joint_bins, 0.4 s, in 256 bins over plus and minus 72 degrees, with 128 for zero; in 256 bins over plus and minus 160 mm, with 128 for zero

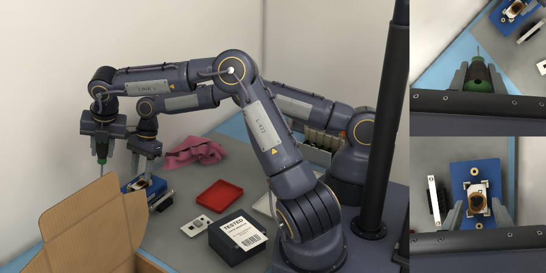R joints -18 82 -2 27 1 69 112, 668 75 79, 2 34 -94, 100 -8 0, 47. L joints -35 51 -70 66 38 68 100, 629 245 275, 29 -3 -96, -78 -58 -22, 32. Torso joints 578. Base. Camera -202 952 939, 49 -70 -52, -83 -55 -5

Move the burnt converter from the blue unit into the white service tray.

128 130 128 127 128 127 128 109 128 128 128 128 128 128 128 0 128 128 128 128
